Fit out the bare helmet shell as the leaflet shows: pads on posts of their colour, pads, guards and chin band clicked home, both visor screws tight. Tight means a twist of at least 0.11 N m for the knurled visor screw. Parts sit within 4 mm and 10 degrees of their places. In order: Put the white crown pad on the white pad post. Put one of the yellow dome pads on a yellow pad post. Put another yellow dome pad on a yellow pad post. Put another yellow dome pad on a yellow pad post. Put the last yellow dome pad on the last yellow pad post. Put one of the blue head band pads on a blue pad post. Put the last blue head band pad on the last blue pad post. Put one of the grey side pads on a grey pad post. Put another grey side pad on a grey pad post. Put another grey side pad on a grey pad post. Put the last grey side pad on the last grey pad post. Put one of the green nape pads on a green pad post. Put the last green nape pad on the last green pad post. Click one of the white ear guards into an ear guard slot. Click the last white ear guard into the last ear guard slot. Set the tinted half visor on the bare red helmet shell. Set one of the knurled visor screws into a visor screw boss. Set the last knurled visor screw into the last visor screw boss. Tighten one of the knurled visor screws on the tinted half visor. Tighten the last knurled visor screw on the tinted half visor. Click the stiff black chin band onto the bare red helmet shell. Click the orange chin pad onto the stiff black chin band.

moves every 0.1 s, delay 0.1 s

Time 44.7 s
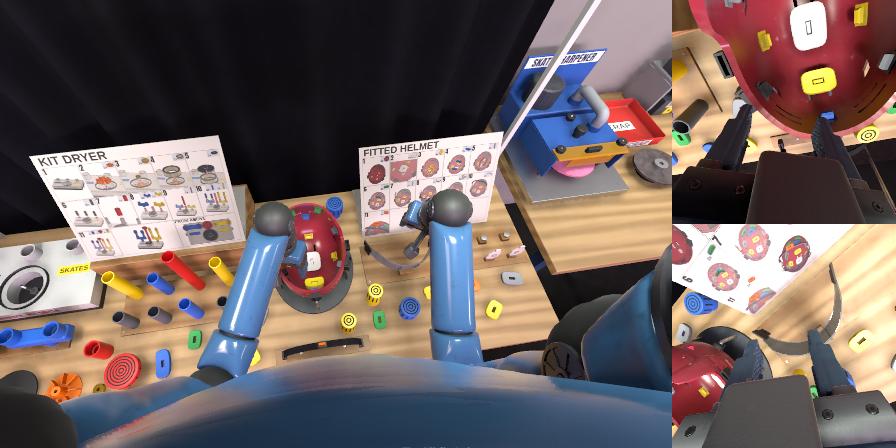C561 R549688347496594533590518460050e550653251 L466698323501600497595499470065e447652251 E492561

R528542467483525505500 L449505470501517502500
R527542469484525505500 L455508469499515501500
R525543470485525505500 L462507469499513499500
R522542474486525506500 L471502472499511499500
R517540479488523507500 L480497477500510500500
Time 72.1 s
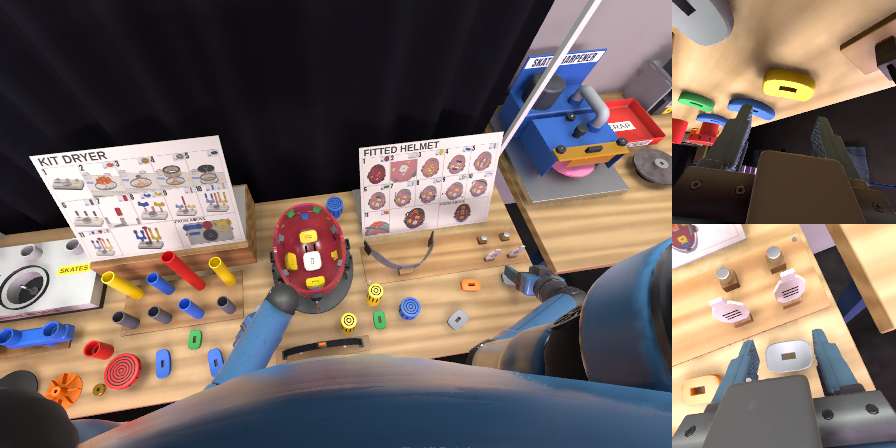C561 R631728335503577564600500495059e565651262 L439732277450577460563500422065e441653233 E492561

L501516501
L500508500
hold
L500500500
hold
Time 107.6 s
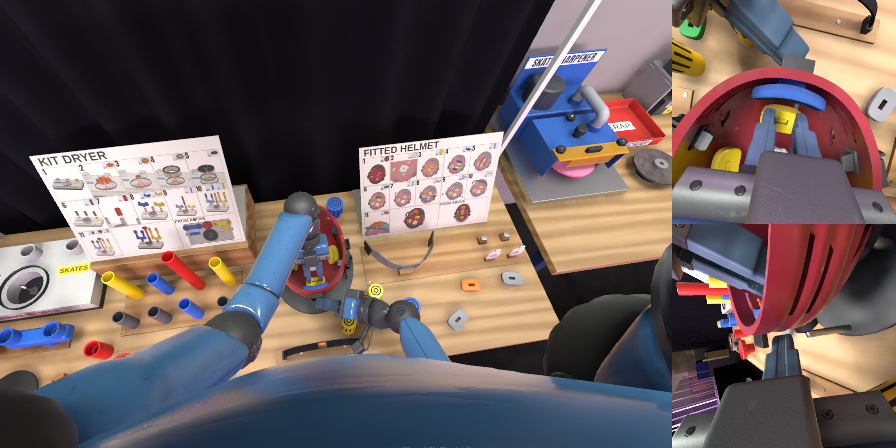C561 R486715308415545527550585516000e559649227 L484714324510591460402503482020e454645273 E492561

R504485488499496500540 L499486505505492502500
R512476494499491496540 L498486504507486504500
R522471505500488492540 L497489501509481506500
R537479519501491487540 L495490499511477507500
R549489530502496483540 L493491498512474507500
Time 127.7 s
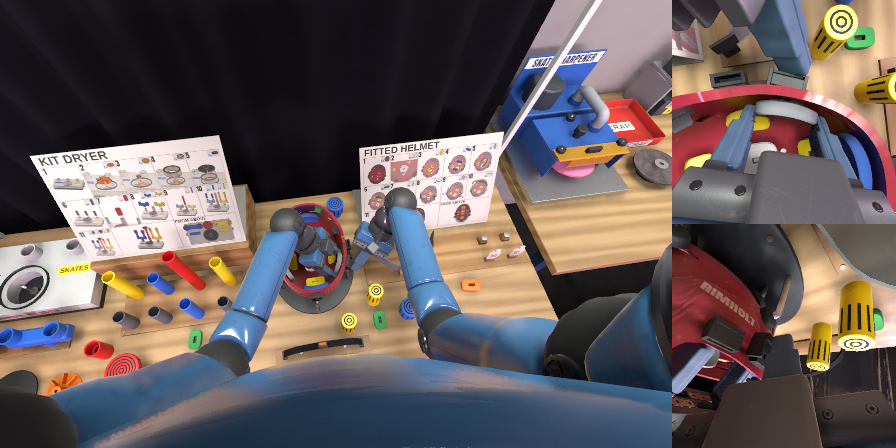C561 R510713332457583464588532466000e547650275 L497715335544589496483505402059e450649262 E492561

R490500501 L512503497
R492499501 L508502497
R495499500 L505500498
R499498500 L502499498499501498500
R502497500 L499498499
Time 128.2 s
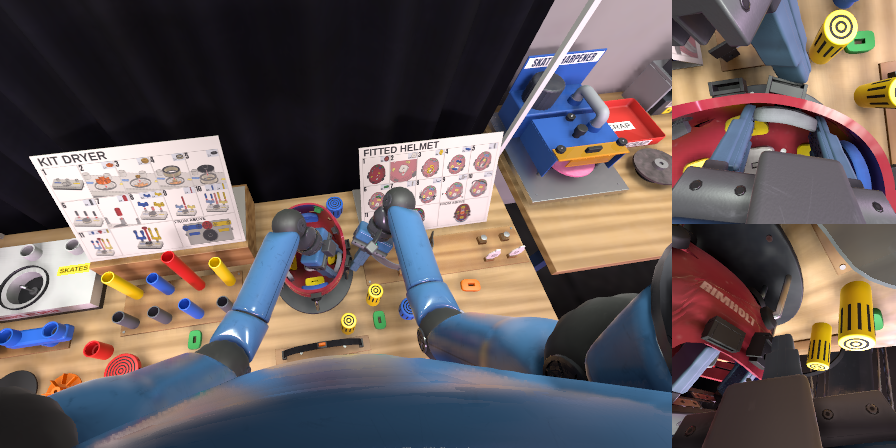C561 R510713332457583464589531466000e546650275 L498715335545589496483505402059e450649261 E492561

R503498500 L498498499
R502499500
R501500500500500501500
hold
hold
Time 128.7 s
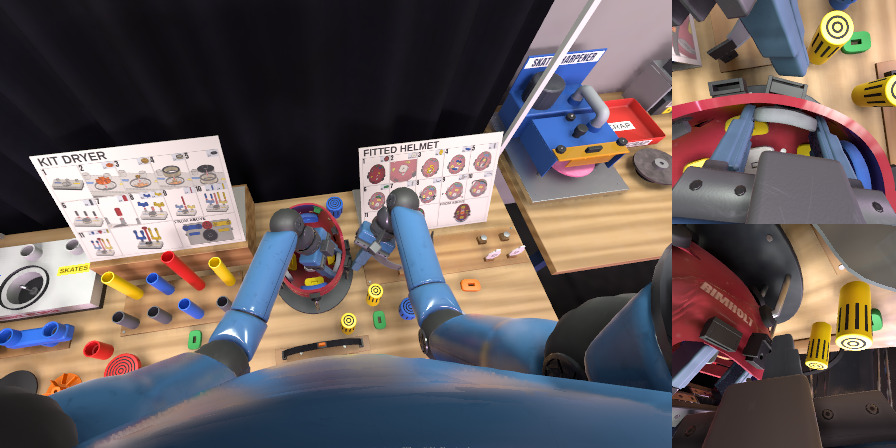C561 R511712332455582464588534466000e547650275 L498715335546588495482504402059e449649261 E492561

hold
hold
R499499500
hold
R499500500
R499500500
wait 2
R502500498500501501500 L498499501
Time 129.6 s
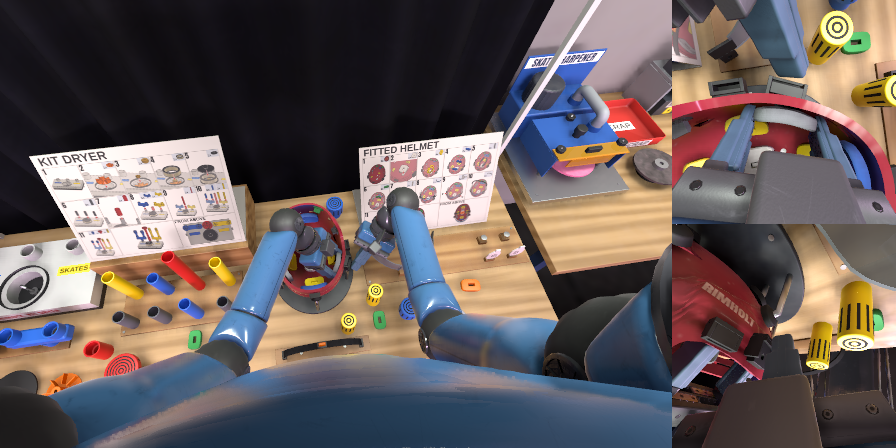C561 R510712332455582464588534466000e547650275 L498715335547588495482504402059e449649262 E492561

R504500496499502501500
L498500501
R501500499500501500500 L498500501
R500501500
hold
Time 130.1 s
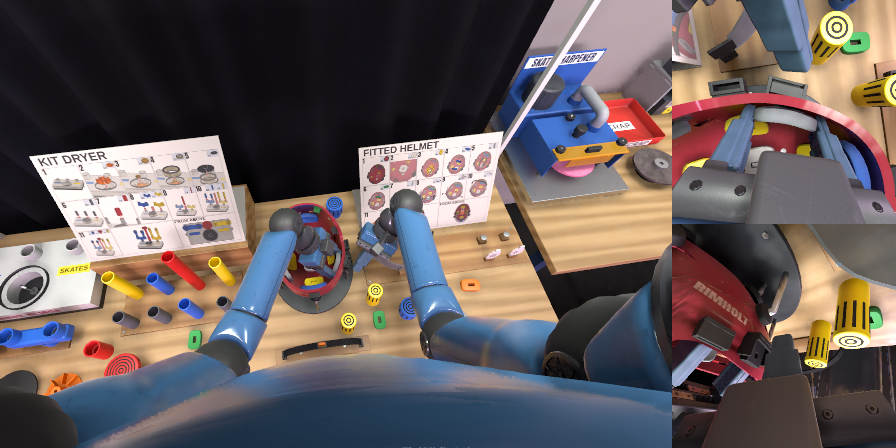C561 R512712331453581465587535464000e547650273 L497714335547588495482504402059e449649262 E492561

L498500501500500501510
L498500501500500501506
hold
hold
R501499500 L498499500
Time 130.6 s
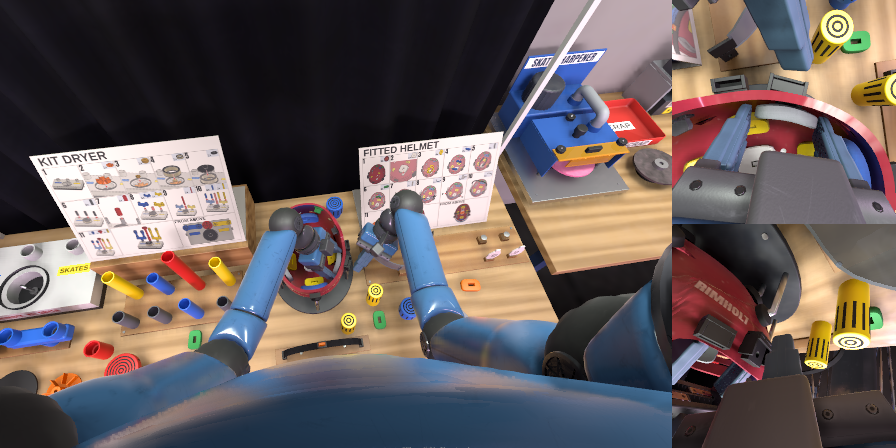C561 R512713331453581465586535464000e547650273 L497714335546588495482504402066e449649262 E492561

R507494501502499500500 L493495501501499500500
R513489503504498499500 L487489502501497500500
R516482512511495495500 L481477504503492501500
R517475522518491492500 L475467506505485502500
R516469530522489490500 L470459507507478503500
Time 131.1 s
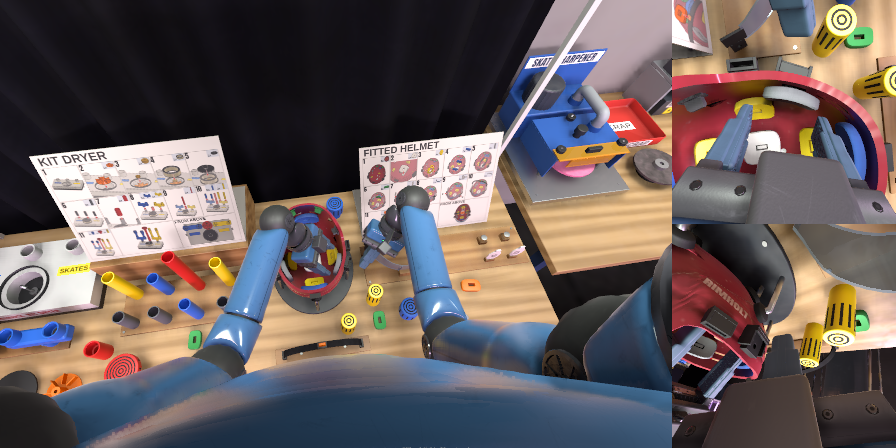C561 R517708333457585471589535470000e548651271 L492709336546589500488506401065e447650258 E492561

R515464535524489488500 L466454507509474505500
R515461537526489486500 L465453506510473505500
R514460537526489486500 L465452506512474504500
R513462534523491488500 L464451505513474504500
R511466529520492489500 L464452504512475503500
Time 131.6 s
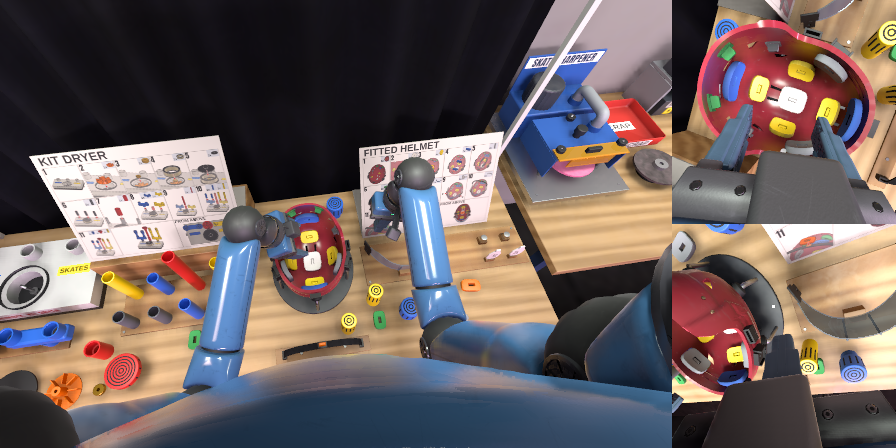C561 R525688353481598508598518503000e547651271 L474684340531588534532524408065e444653243 E492561

R510471522517493491500 L467456502512478502500
R508476516513495493500 L471461501511481501500
R505486508507497496500 L477467498509484500500
R501495503503499498500 L483474496507488499500
R500500500 L491486497504494499500
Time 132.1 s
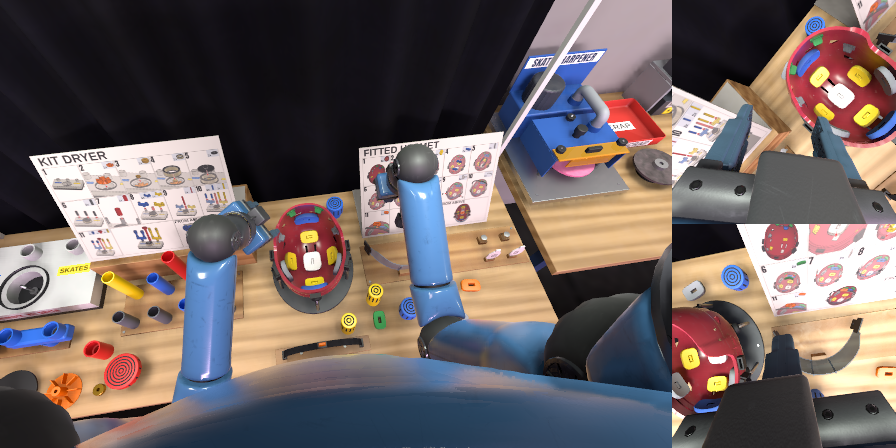C561 R530674363493594533598501517000e546651272 L457661340510579560563542435065e443653235 E492561

L497496500
hold
hold
hold
hold
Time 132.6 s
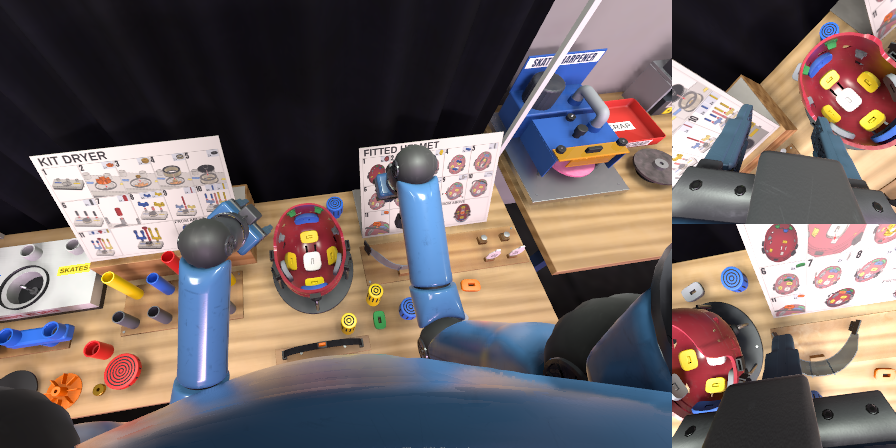C561 R530674363494594534598500517000e546651271 L454658340508577564567543440065e442653233 E492561

L500499499 B499496500
B498487501
B498475502
B497465502
B496458502
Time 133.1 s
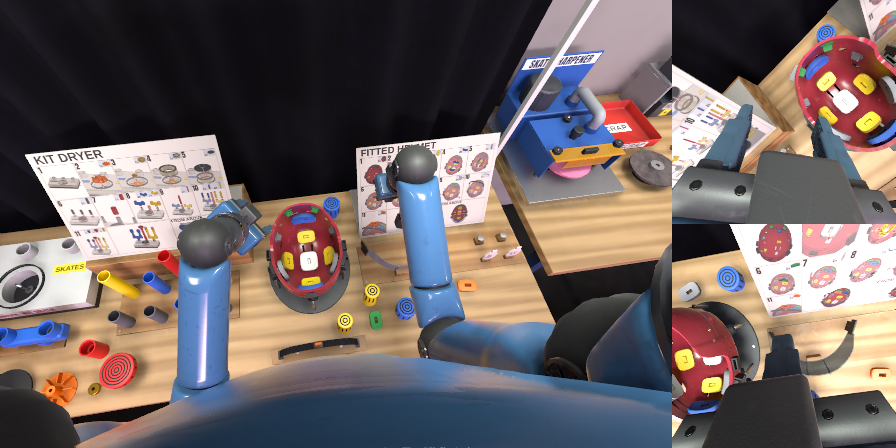C561 R531673363495594534598499517000e549651272 L455658340508577564567543440065e445653234 E492561

L506499501500499501500 B496457502
B497461502
B497470502
B498482502
hold
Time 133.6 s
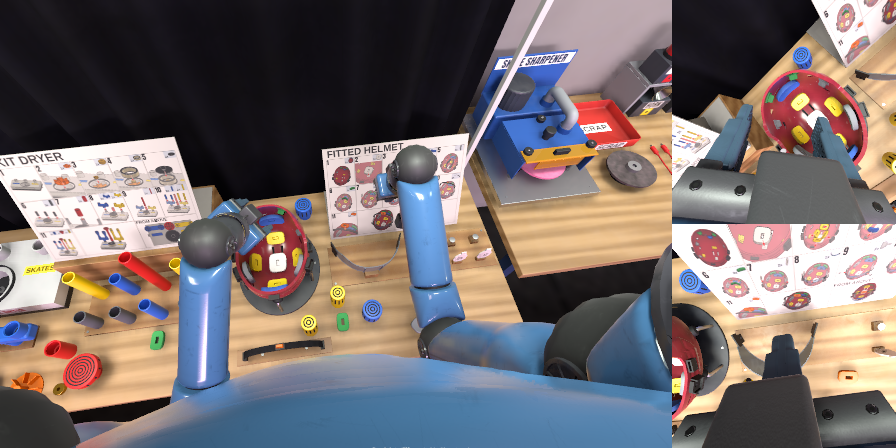C561 R529674363493594534598501517000e543651271 L453657340506577564567544440065e439653233 E492561

hold
hold
hold
hold
hold
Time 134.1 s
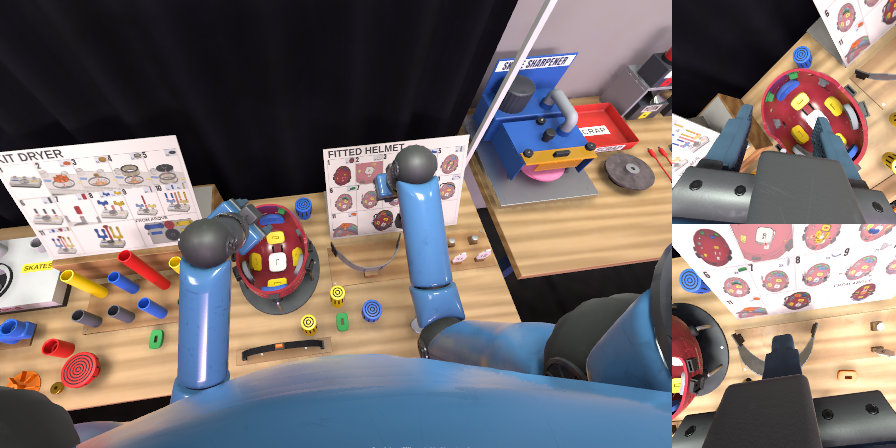C561 R531674363495594534598499517000e548651271 L455658340507577564567543440065e444653234 E492561

hold
hold
hold
hold
R499500500
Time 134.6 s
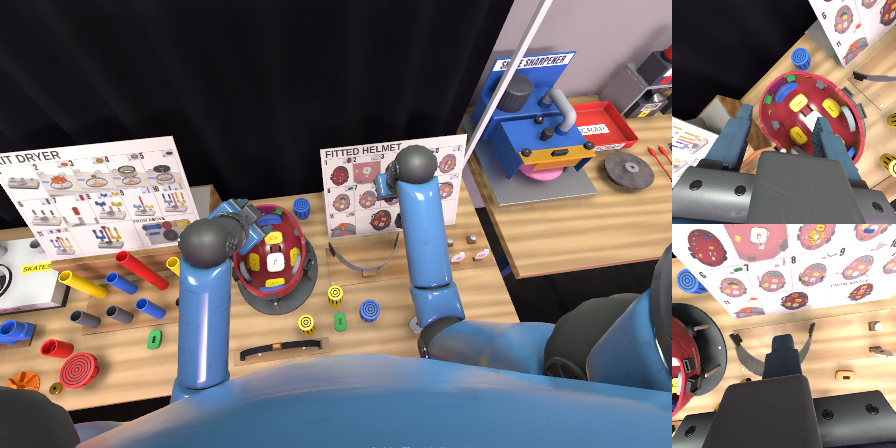C561 R530674363494594534598500517000e546651271 L454657340507577564567544440065e442653234 E492561

R501504500e500504500 L501504500e500504500
R502510500e500511500 L502510500e500511500
R501516500e500517500 L501516500e500517500
R500521500e500520499 L500521500e500520499
R499525500e500521498 L499525500e500520497
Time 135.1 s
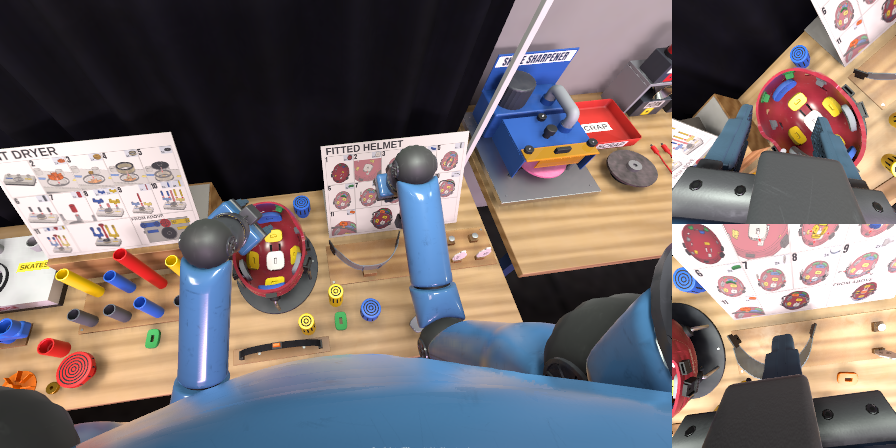C561 R530674363494594534598500517000e546651271 L454658340507577564567544440065e442653233 E492561

R499524500e500521498 L499525500e500520497
R500521500e500520499 L500521500e500520499
R501520499e500520500 L500519499e500520500
R501520500e500520500 L500519499e500520500
R500520500e500520500 L500520500e500520500
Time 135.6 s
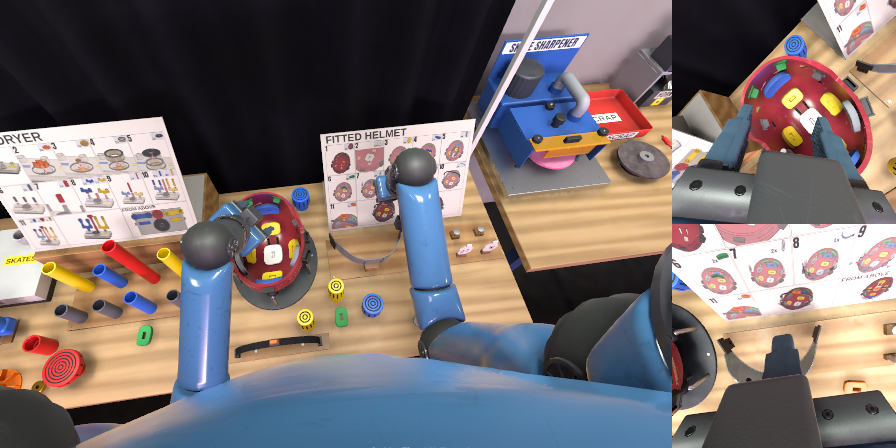C561 R530676363494594534598500517000e547651271 L454659340507577564567544440065e442653232 E492561

R499518500e500520501 L500518500e500520501
R499519500e500520500 L500520500e500520500
R500519500e500520500 L500520500e500520500
R500520499e500520500 L500520500e500520500
R500519500e500520500 L500518500e500520501
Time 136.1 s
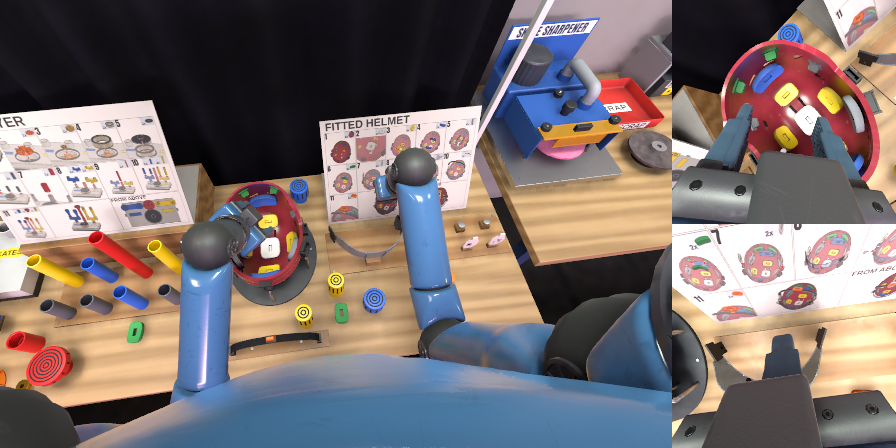C561 R530676363494594534598500517000e546651271 L454659340507577564567544440065e442653232 E492561

R500518500e500520501 L500518500e500520501
R500518500e500520501 L500518500e500520501
R500515500e500520502 L500516500e500520502
R500510500e500516502 L500510500e500516503
Le500508502
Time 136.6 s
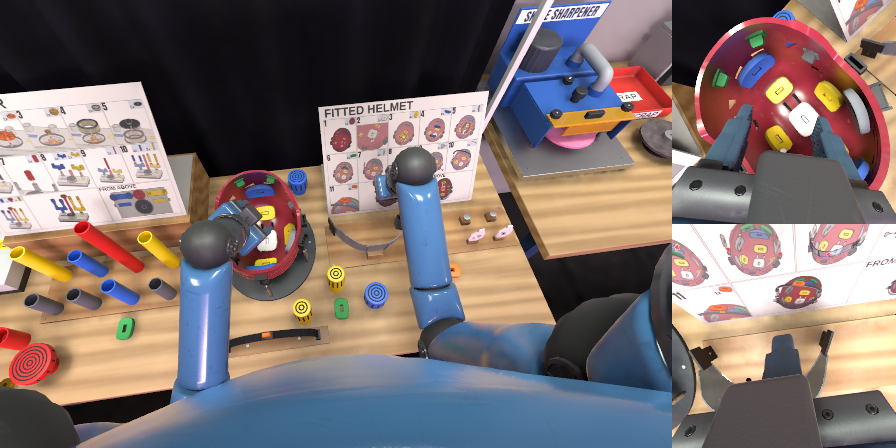C561 R530675363494594534598500517000e546651271 L454658340507577564567544440065e442653233 E492561

hold
L500500499
L500501499
hold
R502500500 L502501501499500499507
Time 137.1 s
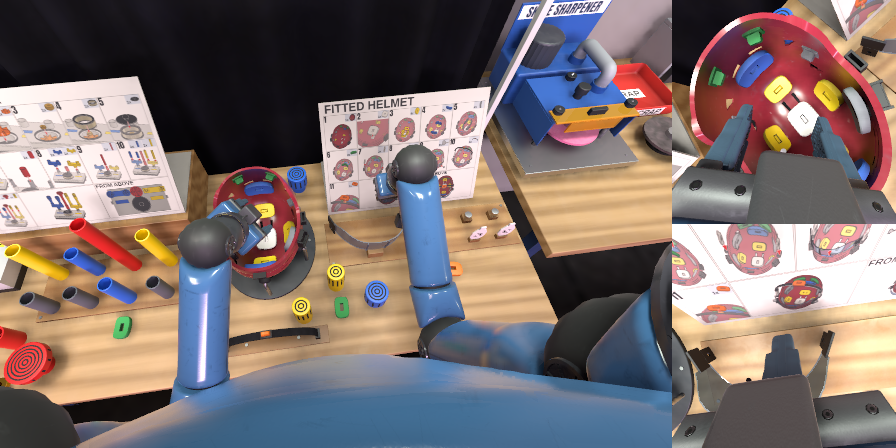C561 R530674363494594534598500517000e546651272 L454657340507577564567544440065e442653234 E492561

R513498499502500499500 L513503503497498494500
R526495497504500498500 L526504505495495487500
R537493493504499497500 L536497505492491481500
R544491489505499495500 L543489502489489478500
R550490486505499493500 L548486498486487477500
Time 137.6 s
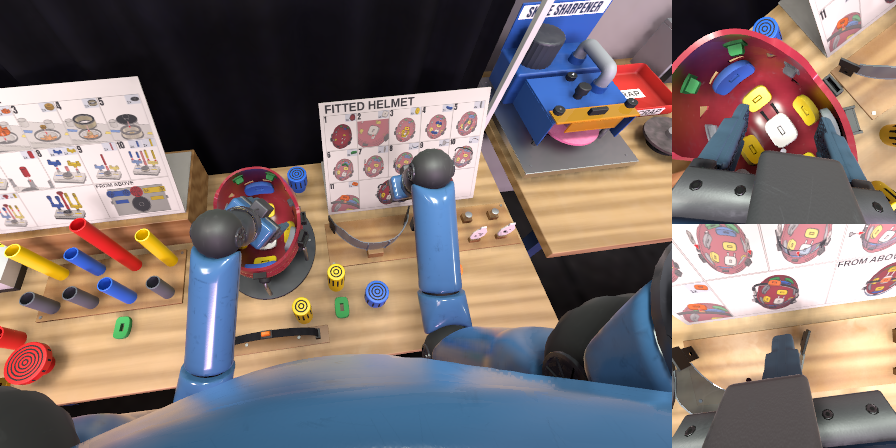C561 R540672362496592538598496518000e549651267 L464658341516579559578526443072e443653240 E492561

R552489485505499491500 L551486494484486477500
R553489484505500489500 L553490490480487479500
R553489484505500488500 L553495486477488482500
R553488485506500488500 L552501482475488485500
R552488485506500489500 L553506479473489488500
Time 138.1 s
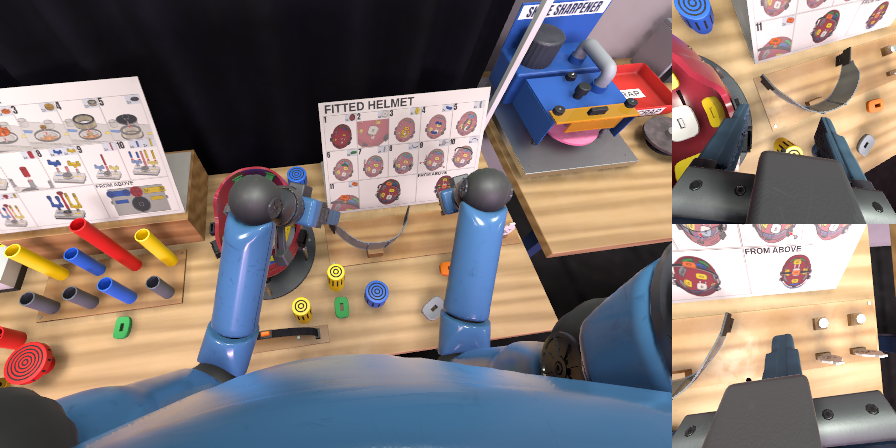C561 R569666354511587547596478518000e550653257 L492652337537585537591475466072e449651256 E492561

R547488485506500490500 L552512477471489491500
R540488486506501491500 L550516475470490494500
R532489487505501492500 L549520472470491496500
R524491488503501493500 L547523471470491499500
R513495493 L544525469469491501500
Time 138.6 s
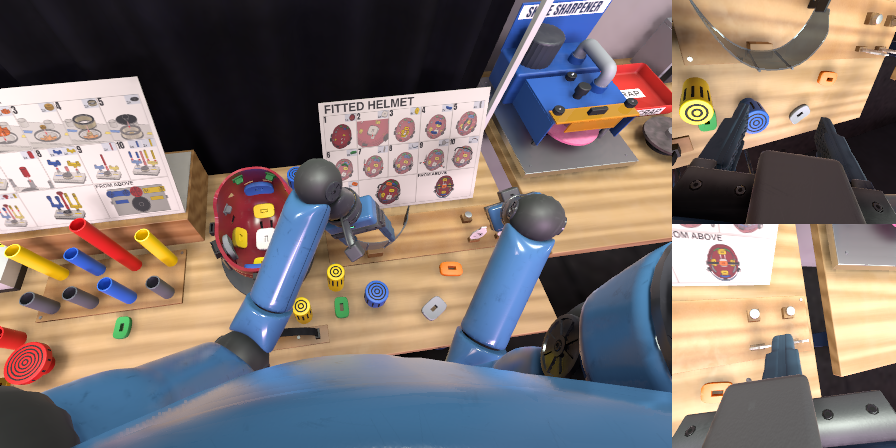C561 R593659346526578556590460515000e548653250 L521659324546589497589454506072e459647266 E492561

L542526468469492502500
L540528468470492503500
L538528469470491504500
R500500500 L534527472472490504500
L530525477475489504500
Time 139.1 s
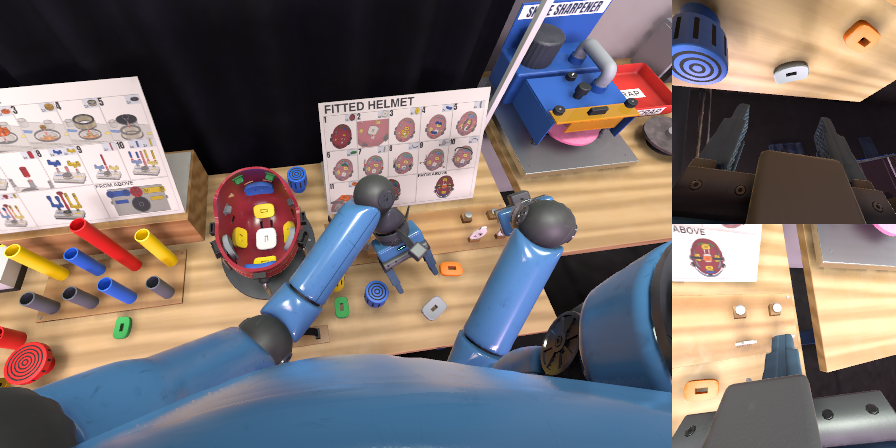C561 R596658344529577557589456514000e548653249 L544673307545577455587474543072e469642271 E492561

L525523483478490503500
L521521489482491502500
L515519495488492501500
L509516499494494500500
L504509500
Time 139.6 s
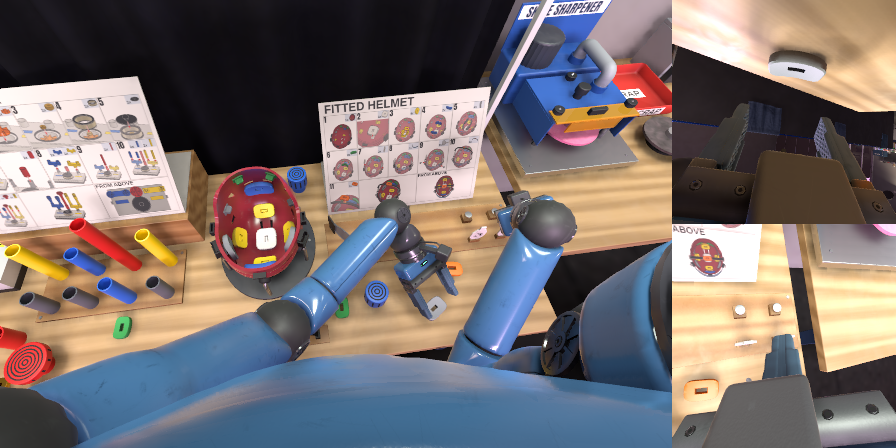C561 R596658344529577557589456513000e548653249 L557685298551559437578499562072e476638275 E492561

L501503500500499500500
hold
hold
L501510500
L501519500500501499500
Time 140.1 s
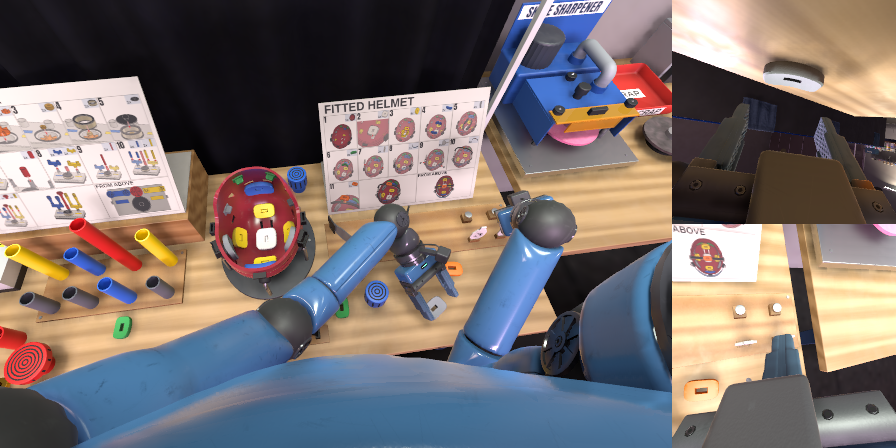C561 R596658344529577557589456513000e548653249 L559688298552558438576500564072e476637276 E492561

L501520499
L500515500500500500500
L500508500
hold
hold
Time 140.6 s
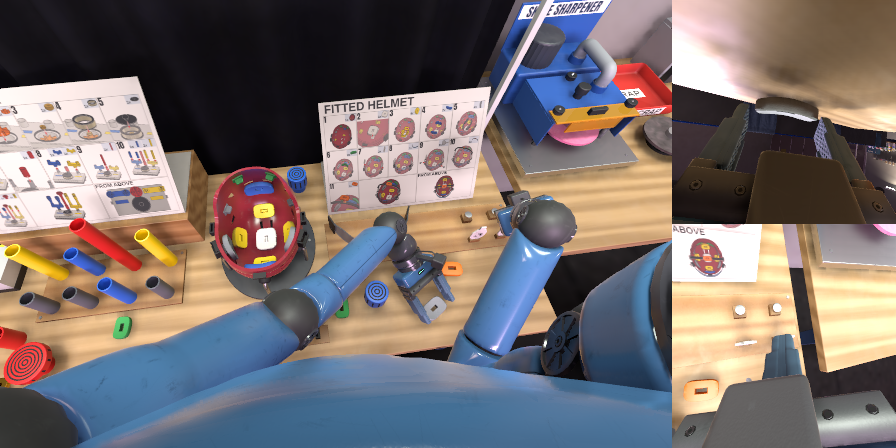C561 R596658344529577557589456513000e548653249 L559696298552557437577500564072e479634279 E492561

hold
L500500500500500500460
L500500500500500500460
L500500500500500500460
L500500500500500500460
L499500500500500500490
L499500500500500500490
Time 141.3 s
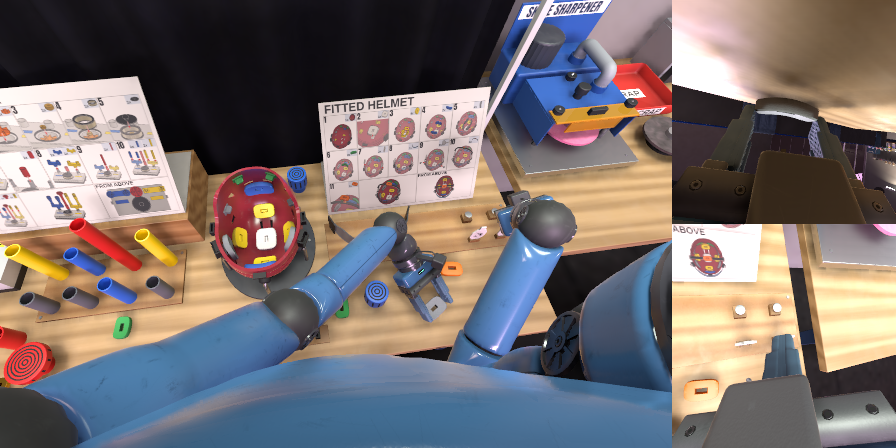C561 R596658344529577557589456513000e548653249 L559696298552557437577500564059e479634279 E492561

R498500501 L500498500500500500490
R488503507501498503500 L499490501501500499500
R476505514500496506500 L496481503504502497500
R462506515498494509500 L488477507511504493500
R451507514497493511500 L480476511518506489500
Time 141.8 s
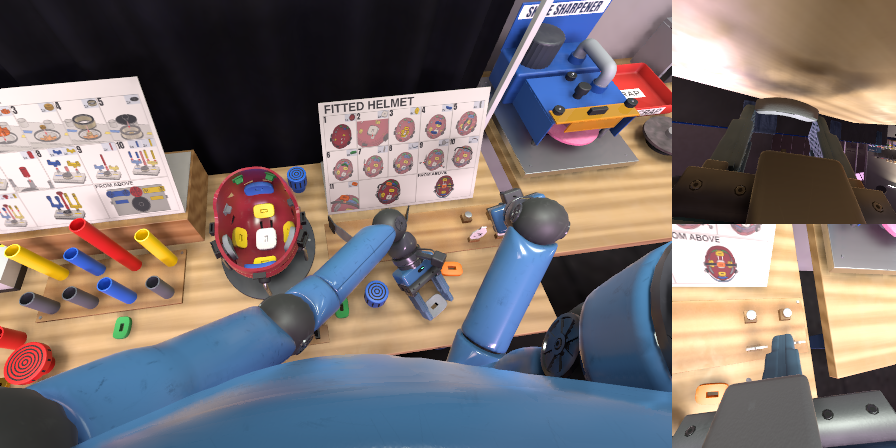C561 R591659347524578558590460516000e548653250 L558692299553558438578496563059e476636277 E492561

R444508511496492512500 L471475513523508487500
R442507509495492512500 L465473514527509487500
R441506508495492511500 L461471513529509488500
R441506508495492511500 L458469511529509490500
R441507508495492511500 L456468509530509492500
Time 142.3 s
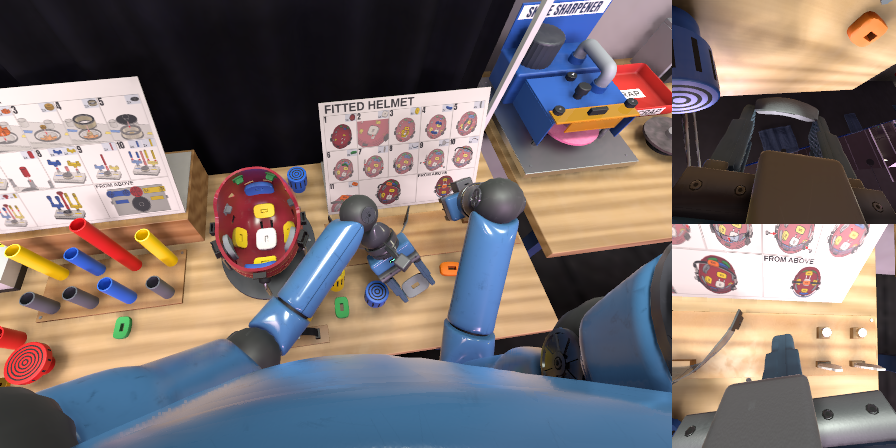C561 R561663353499585553593482531000e550653254 L542678306560569460580454540059e461647264 E492561

R441507509495493510500 L454468508531508494500
R441506509496493509500 L452468507530507497500
R441506509497493510500 L451467506530507499500
R441507509496493510500 L450469505530508502500
R442506509496493510500 L449471505530508504500
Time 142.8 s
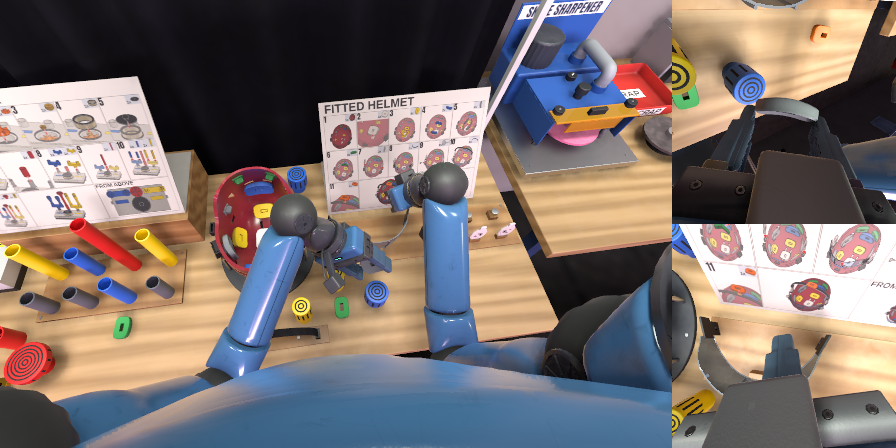C561 R528667358477587544590502544000e549652261 L516659310563577494577436495059e449652250 E492561

R442506508496493510500 L448473508530508507500
R442506506496494511500 L448477512530509510500
R445505505497495511500 L449486519527512513500
R450504504497495510500 L450496527524514515500
R457504503497496508500 L455508536520516515500
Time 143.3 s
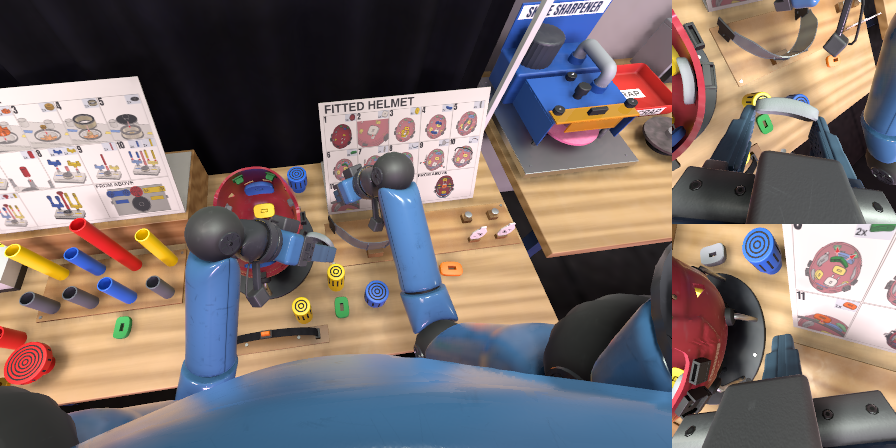C561 R496671362456583533582522554000e544651271 L487646316554579527579463451059e444653241 E492561

R464504502497497507500 L462518542515517514500
R473504501498498505500 L468526545511517512500
R482504499499499503500 L473531545508517509500
R490502499499499502500 L478533542505517506500
L483533537503515504500
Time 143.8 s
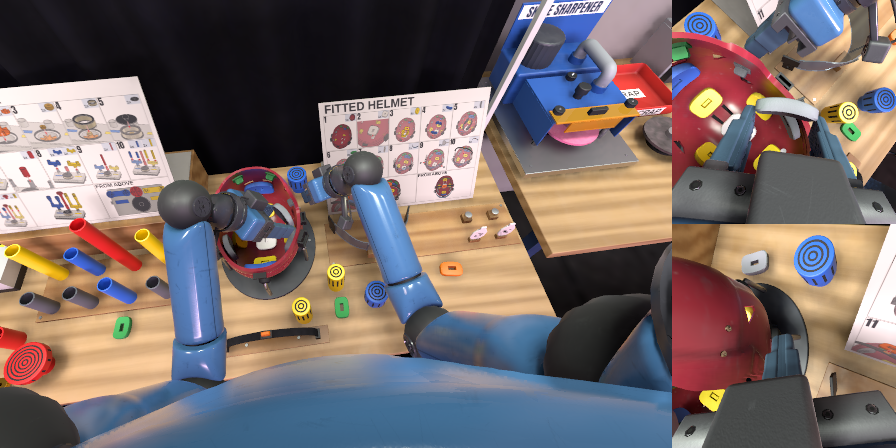C561 R478673362446579527576533556000e540649276 L467656338546582533563496422059e442652251 E492561

L488531531502512503500
L492527524502510501500
L497523517501507500500
L500518510500504500500
L501509505
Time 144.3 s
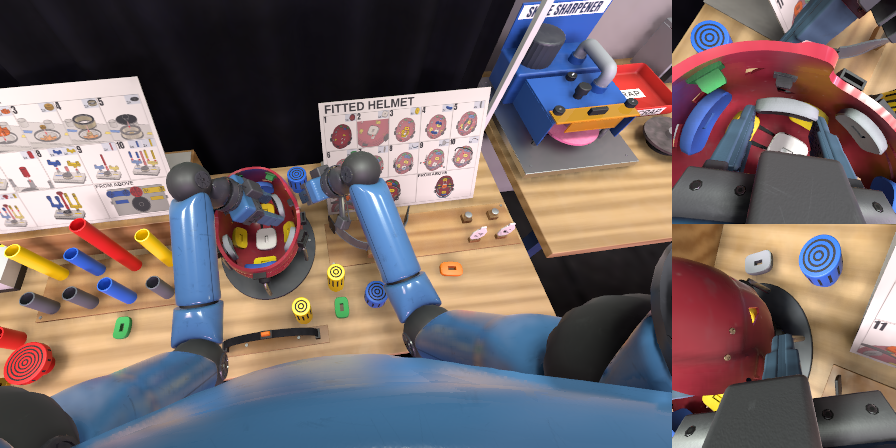C561 R478673362445579526575534557000e540649276 L461672353550583525544501410059e440649262 E492561

hold
L500500500
hold
R499500500 L501500500
R498500499501500500500 L505501502500499501500
R496500497 L510502504500498502500
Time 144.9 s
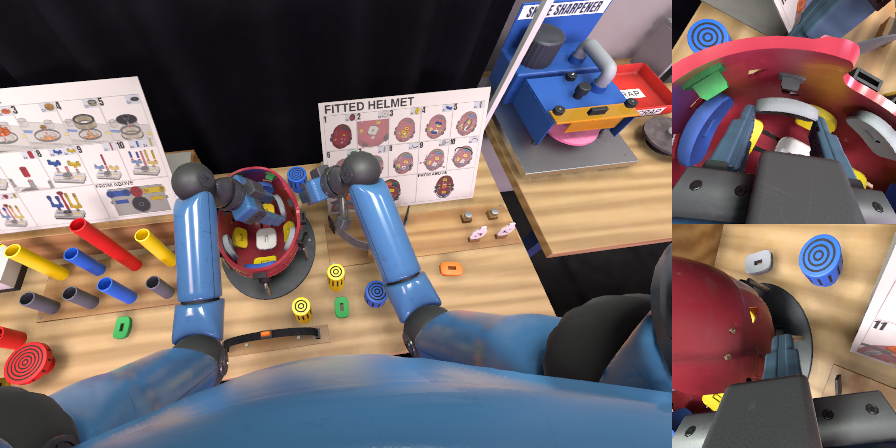C561 R477673362445579526575534557000e540649276 L462675354550583525543501410059e440649264 E492561

R496500497 L511501504
R496499498 L510500503
L506500502
hold
hold
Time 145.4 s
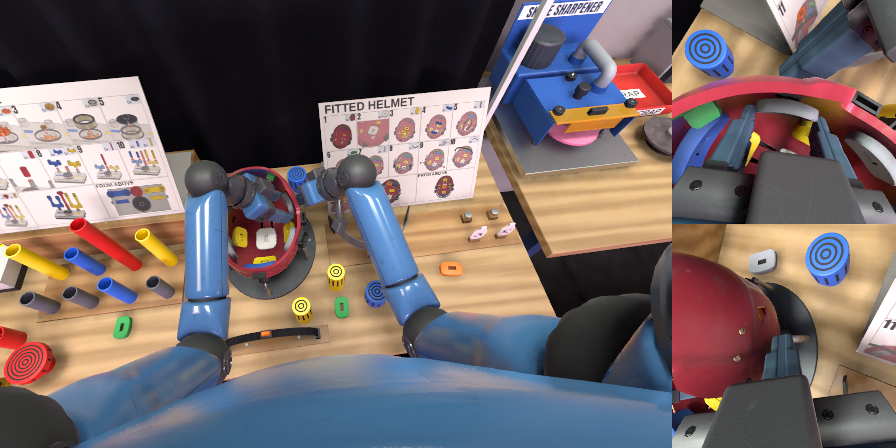C561 R476673361445579527575533557000e539649275 L466675356548584526545502411059e442649265 E492561

hold
L501500500
hold
R501500500
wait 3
R497500498500501501500 L504501501499501502500
R495501496 L507502502499501503500
R495502497 L509504503500501502500
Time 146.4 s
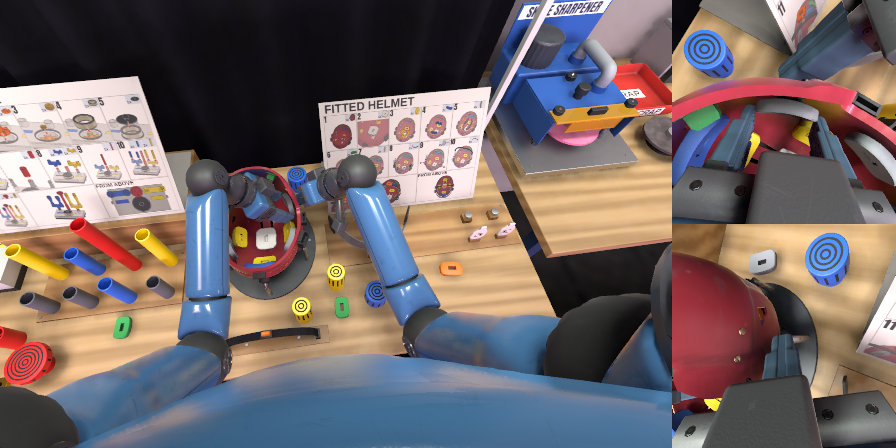C561 R475673361445579527576534556000e540649275 L466675356547585525544502410059e442648265 E492561

R493502497500500501500 L511505504
R492501496 L512505505
R490500496 L514504505
hold
R491499496
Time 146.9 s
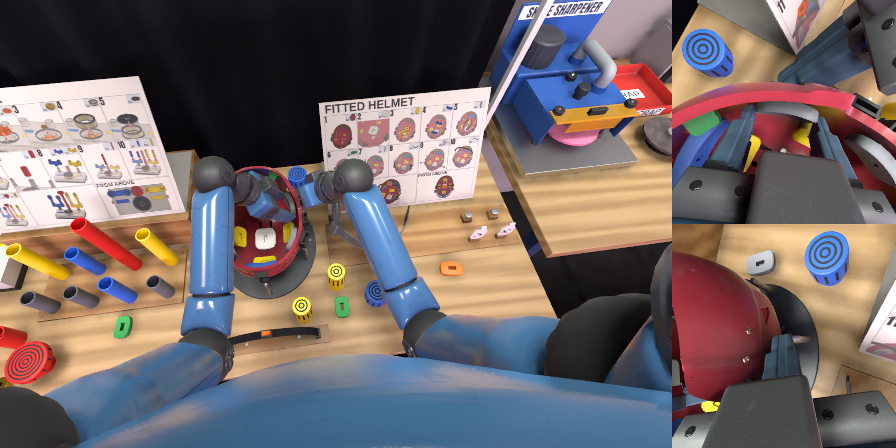C561 R475674361447579530577532555000e540650275 L467676357544586525544503410059e443648267 E492561

R494498497 L509501503
R497498498 L505500501
R500497499 L502498499
R503496499 L499497498
R503497500
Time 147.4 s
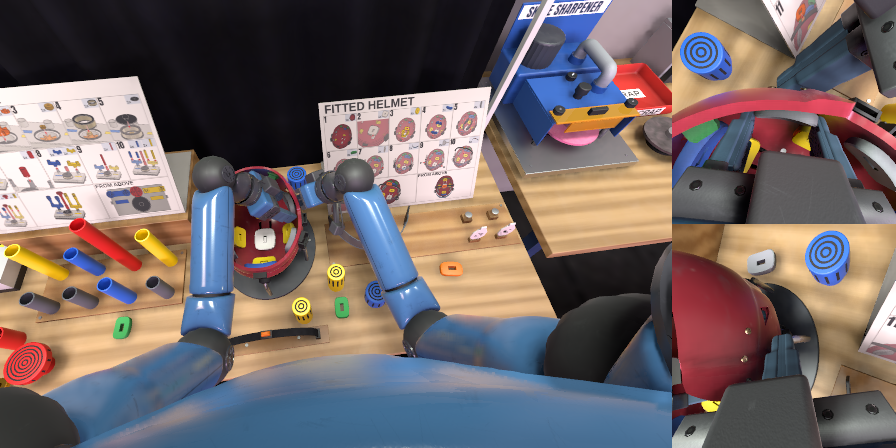C561 R475674360445579529576533556000e540650274 L468676357546586524543503410059e443648266 E492561

hold
hold
hold
hold
R504501500500500501500 L499499498
R506501501500500502500 L498499498
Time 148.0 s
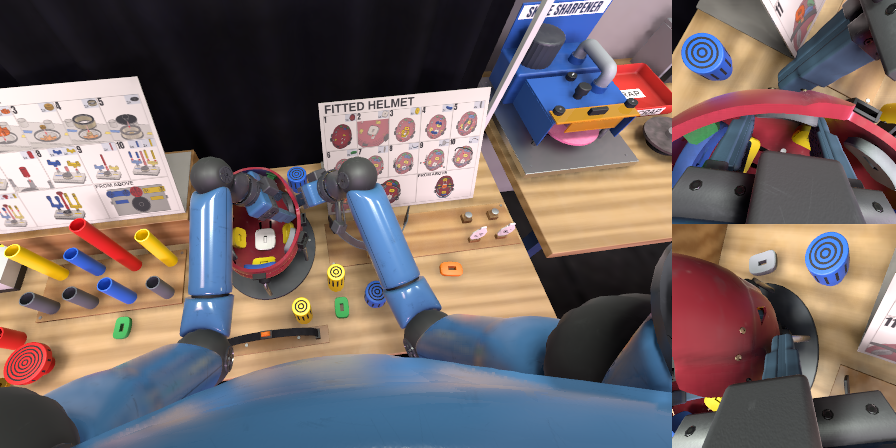C561 R476674361444578528576534556000e540650274 L467675357546585524543503410059e442648266 E492561

R504501501
hold
L498499498
hold
hold
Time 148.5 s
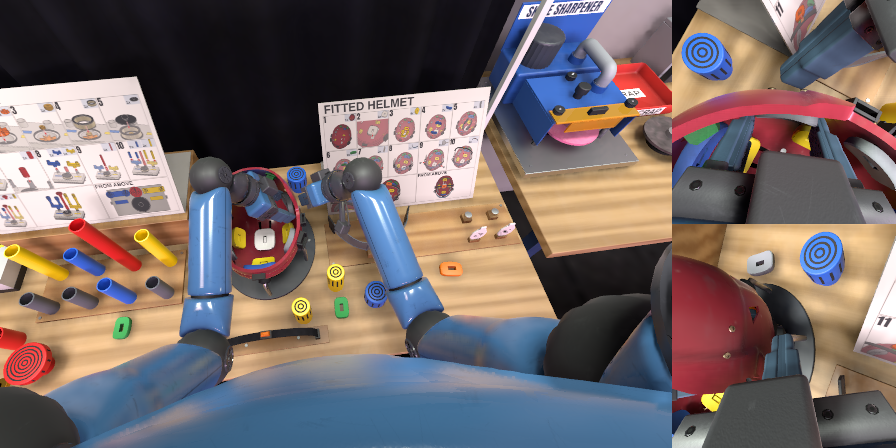C561 R477674361443577528575535556000e541650273 L467675356546585525543503410059e442648265 E492561

R500499499
hold
R499499498
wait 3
L498500498500500500510
L498500498500500500506
hold
hold
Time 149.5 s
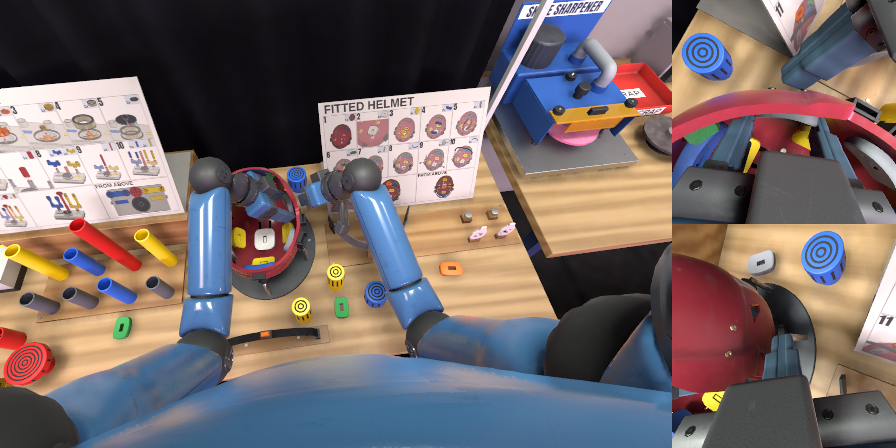C561 R477674361443577528575535556000e540650273 L467675357546585524543503410059e442648265 E492561

hold
hold
hold
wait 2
L500499500
R505497502 L497496498499499500500
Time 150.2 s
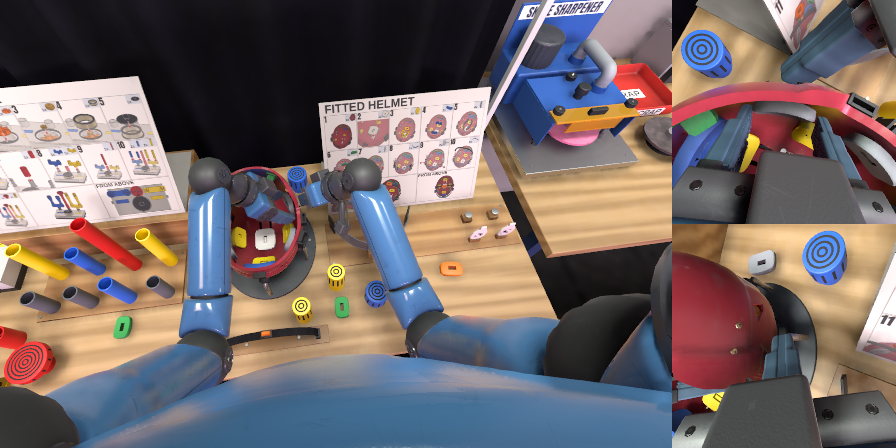C561 R477674361443577528575535556000e541650274 L467675356546585524543503410065e442648266 E492561

R513492504500501499500 L492491494498497499500
R524486505503504496500 L490484491497492497500
R537481504508509490500 L493475488494485493500
R546479502512513487500 L496469488491479490500
R548477500514514486500 L496468491489474489500
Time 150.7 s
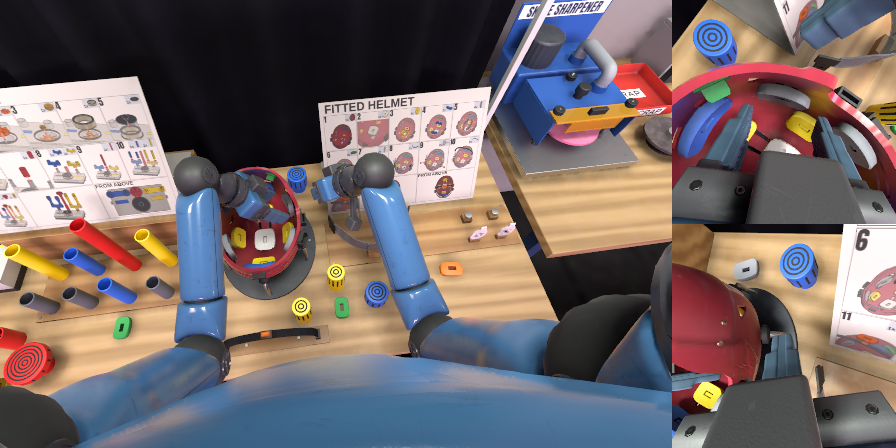C561 R488668363451579536581526552000e543650271 L463668352548584526554495416065e441649263 E492561

R544478499512514488500 L495469496488472489500
R536482499509512491500 L494472500488471489500
R524488500506508494500 L493474504489471489500
R510495500 L493476508489471489500
R502498500501501499500 L492478511490471489500
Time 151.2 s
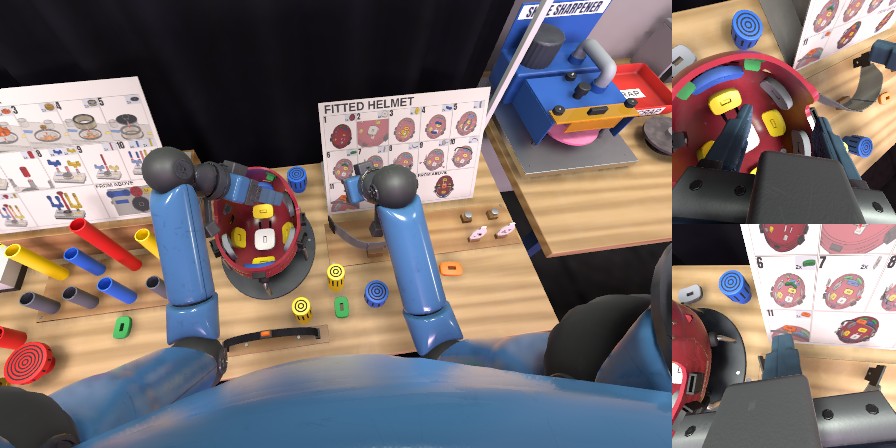C561 R509658363477577559594501535000e546652262 L460652351549580535585466459065e439649264 E492561

L491480513490471489500
L490482516490471488500
L490484519490471488500
L489487521490472488500
L489489524490472488500
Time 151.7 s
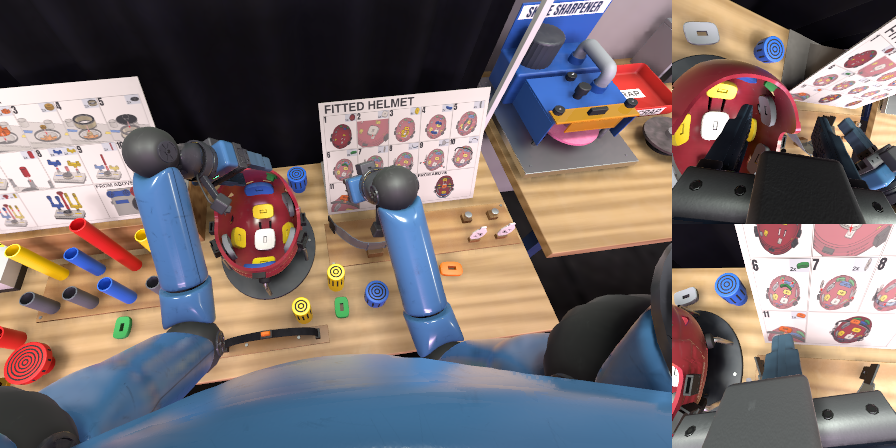C561 R509658363478577560594500534000e546652262 L455641359544578545582444516065e438646271 E492561

L488492526490472488500
L488495527490471488500
L487500528490472488500
L487505529489472487500
L486511529488472488500
